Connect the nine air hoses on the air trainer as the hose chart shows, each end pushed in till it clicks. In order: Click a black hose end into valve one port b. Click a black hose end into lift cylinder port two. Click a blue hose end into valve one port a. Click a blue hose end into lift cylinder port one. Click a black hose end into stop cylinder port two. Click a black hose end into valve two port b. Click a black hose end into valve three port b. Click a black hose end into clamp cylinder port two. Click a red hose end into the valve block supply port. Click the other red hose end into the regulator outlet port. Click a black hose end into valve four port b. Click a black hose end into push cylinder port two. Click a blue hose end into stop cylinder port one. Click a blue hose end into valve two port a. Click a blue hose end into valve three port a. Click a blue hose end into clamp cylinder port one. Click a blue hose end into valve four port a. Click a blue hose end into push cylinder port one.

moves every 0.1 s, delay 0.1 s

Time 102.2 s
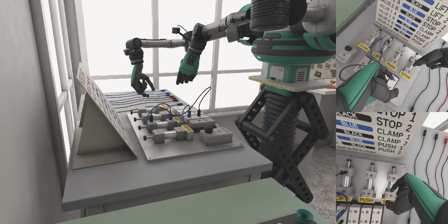C518 R479557506572567484433574509014t515526624i515567626m506544575r490540566l479539560e530503560 L513541502475570567524437574014t515474624i515433625m507457574r490460566l479461559e568481415

L498501505499500500500 B506463523
B508454528
B509447532
B510443535
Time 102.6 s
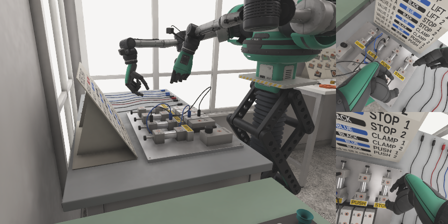C518 R469557512573567489433574504014t515526624i515567626m506544575r490540566l479539560e516503569 L504542511470570565518438576014t515474624i515433625m507457574r490460566l479461559e566481428

B511442537
B511443537
B510446534
B509451530
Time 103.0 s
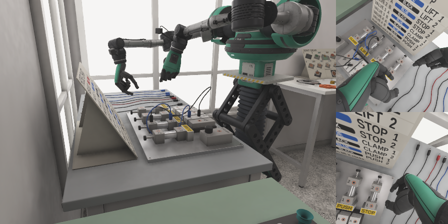C518 R456558517574567497433574497014t515526624i515567626m506544575r490540566l479539560e498503578 L491542519463570561510438578014t515474624i515433625m507457574r490460566l479461559e561481443

B507459525
B505469519
B503480512
hold
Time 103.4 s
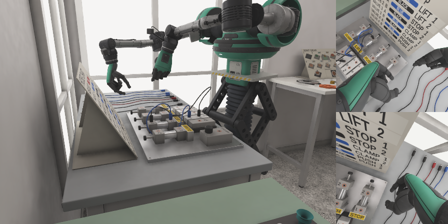C518 R448558520575567501434574493014t515526624i515567626m506544575r490540566l479539560e486503583 L483542524460571559505438578014t515474624i515433625m507457574r490460566l479461559e558481451

hold
hold
hold
hold
